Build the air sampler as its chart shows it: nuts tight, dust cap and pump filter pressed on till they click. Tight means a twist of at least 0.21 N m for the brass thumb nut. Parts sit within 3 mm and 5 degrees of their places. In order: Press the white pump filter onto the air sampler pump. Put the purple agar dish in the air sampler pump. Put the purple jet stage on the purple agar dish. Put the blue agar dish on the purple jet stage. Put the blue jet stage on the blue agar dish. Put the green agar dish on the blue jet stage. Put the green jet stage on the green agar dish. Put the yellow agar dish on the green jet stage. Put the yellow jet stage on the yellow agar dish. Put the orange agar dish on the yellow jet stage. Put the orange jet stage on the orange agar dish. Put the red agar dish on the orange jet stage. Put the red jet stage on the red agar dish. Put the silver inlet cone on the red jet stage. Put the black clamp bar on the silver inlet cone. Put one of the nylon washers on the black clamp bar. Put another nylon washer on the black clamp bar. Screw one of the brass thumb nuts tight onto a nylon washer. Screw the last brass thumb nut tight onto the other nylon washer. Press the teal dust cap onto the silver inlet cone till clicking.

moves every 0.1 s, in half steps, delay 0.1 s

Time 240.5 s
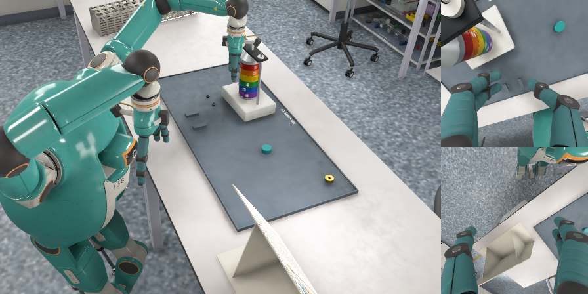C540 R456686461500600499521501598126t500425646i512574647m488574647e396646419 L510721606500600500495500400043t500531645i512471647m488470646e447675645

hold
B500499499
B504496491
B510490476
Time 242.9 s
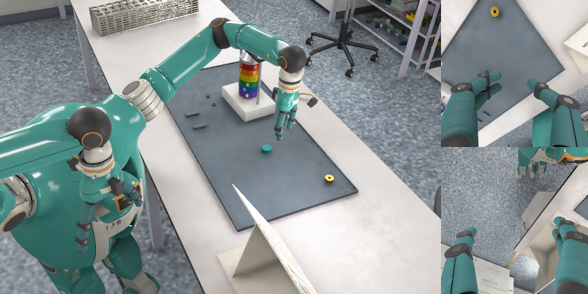C540 R440686413500600499555501584126t500425646i512574647m488574647e369646395 L543721528500600500460500408043t500531645i512471647m488470646e498675587

L536532501500482500500
L548544501500474500500
L555550501500470500500
L558552502502468499500
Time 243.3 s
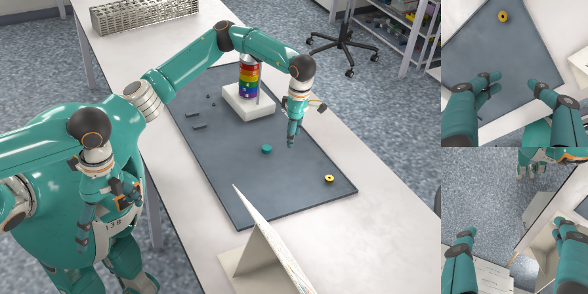C540 R440686413500600499555501584126t500425646i512574647m488574647e369646395 L553730528499600500477499403043t500531645i512471647m488470646e502676583

L559554501502468499500
L560556502500466500500
L560554502499466498500
L559554501501468497500
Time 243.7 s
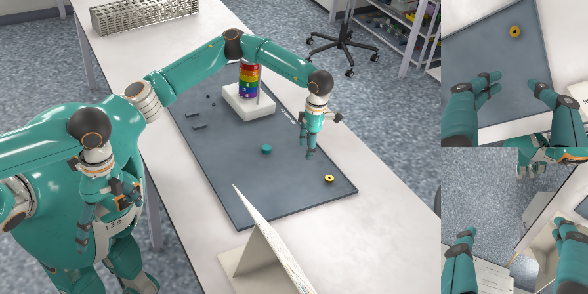C540 R440686413500600499555501584126t500425646i512574647m488574647e369646395 L566742529499600500503500400043t500531645i512471647m488470646e508679575

L559554501501468497500
L559554501500468500500
L558552502500468500500
L552548500501470497500
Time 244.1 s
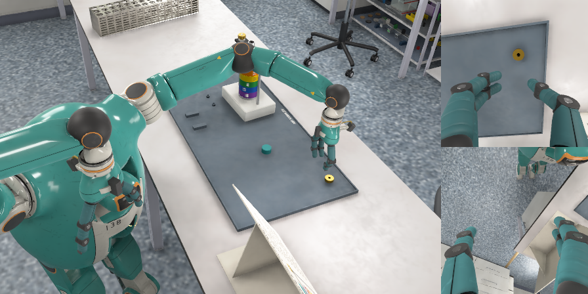C540 R440686413500600499555501584126t500425646i512574647m488574647e369646395 L580754529499600500527500404043t500531645i512471647m488470646e515686565

L538534500501478497500
L526522500500486500500
L514510500
L504504500
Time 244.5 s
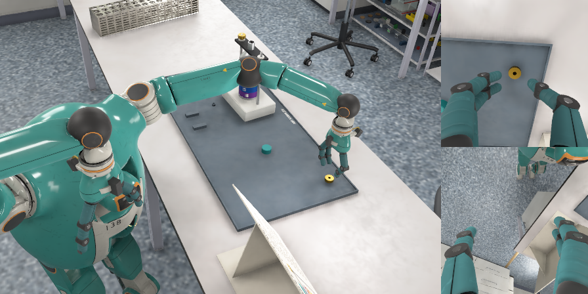C540 R440686413500600499555501584126t500425646i512574647m488574647e369646395 L586759529499600500538500408043t500531645i512471647m488470646e518691558

L500500500501500497500
L498500501
L498500501500500500500
L500502500
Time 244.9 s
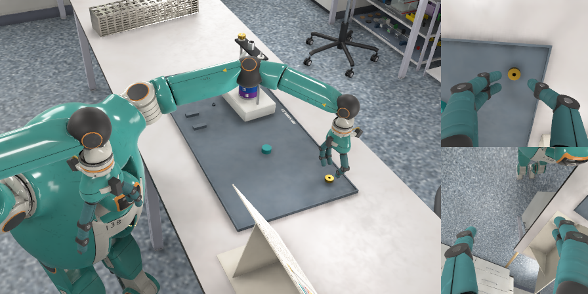C540 R440686413500600499555501584126t500425646i512574647m488574647e369646395 L586759529500600500538500408043t500531645i512471647m488470646e517691558

L499516498e500498496
L496532498
L496542498501500497500
L497544499
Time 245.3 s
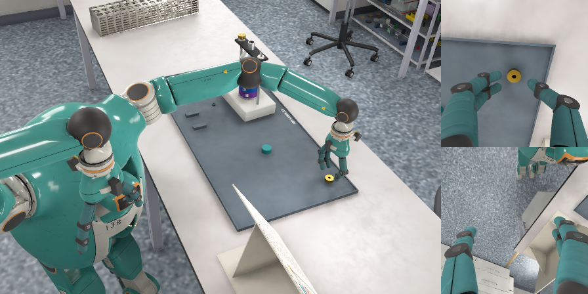C540 R440686413500600499555501584126t500425646i512574647m488574647e369646395 L585766528501600500538500408043t500531645i512471647m488470646e518692558

L500534500500500500500
L502520499
L500510500
hold
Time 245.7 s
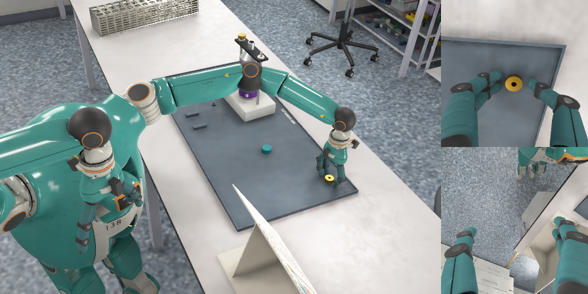C540 R440686413500600499555501584126t500425646i512574647m488574647e369646395 L585771529501600500538500408043t500531645i512471647m488470646e518694558

hold
Lt500497500i500504500m500503500
L500500500500502500500t500489500i500512500m500511500
hold
L500500500500498500500t500489501i500512500m500511501
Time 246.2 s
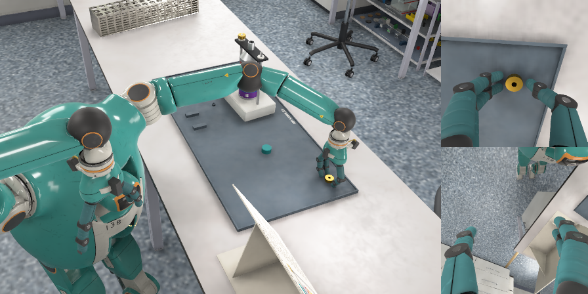C540 R440686413500600499555501584126t500425646i512574647m488574647e369646395 L585771529501600500537500407028t500523645i512478647m488478646e518694558

L500500500500498500500t500495500i500501499m500504500
Lt500498499i500502499m500501499
L500502500t500493496i500506497m500504497
Lt500490495i500510497m500507497
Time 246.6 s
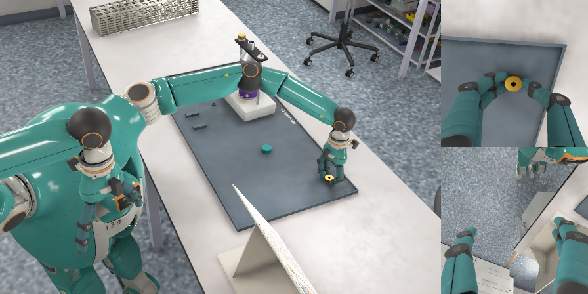C540 R440686413500600499555501584126t500425646i512574647m488574647e369646395 L585771529501600500538500408021t500519645i512481646m488481646e518694558

hold
L500496500t500490497i500510497m500508498
L497484502500496500500
L493466507500490500500
